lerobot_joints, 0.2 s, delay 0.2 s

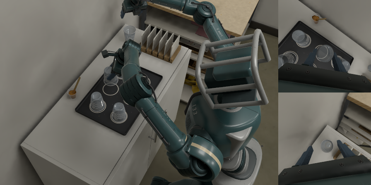R joints 109 42 -102 61 -98 82 59, 646 -396 977, 37 -24 -90, -64 -76 -7, 80. L joints 126 -7 -126 75 -71 64 95, 549 -45 930, 45 10 -89, 36 -93 8, 49. Torso joints 263. Base. Camera 26 707 2002, 27 -54 -80, -88 -48 3
{"right_j1.pos": 109.5, "right_j2.pos": 41.8, "right_j3.pos": -101.5, "right_j4.pos": 60.6, "right_j5.pos": -98.2, "right_j6.pos": 81.8, "right_j7.pos": 59.1, "right_grip.pos": 73, "left_j1.pos": 126.2, "left_j2.pos": -7.0, "left_j3.pos": -125.7, "left_j4.pos": 75.4, "left_j5.pos": -71.0, "left_j6.pos": 63.5, "left_j7.pos": 95.4, "left_grip.pos": 45, "t1.pos": 263.3, "forward.pos": 0.0, "left.pos": 0.0, "turn_left.pos": 0.0}

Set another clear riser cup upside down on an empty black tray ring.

{"right_j1.pos": 106.7, "right_j2.pos": 42.0, "right_j3.pos": -107.6, "right_j4.pos": 66.5, "right_j5.pos": -103.5, "right_j6.pos": 76.7, "right_j7.pos": 65.8, "right_grip.pos": 73, "left_j1.pos": 120.5, "left_j2.pos": -8.5, "left_j3.pos": -123.7, "left_j4.pos": 74.9, "left_j5.pos": -79.7, "left_j6.pos": 67.5, "left_j7.pos": 98.0, "left_grip.pos": 43, "t1.pos": 263.2, "forward.pos": -0.2, "left.pos": -0.1, "turn_left.pos": 0.0}
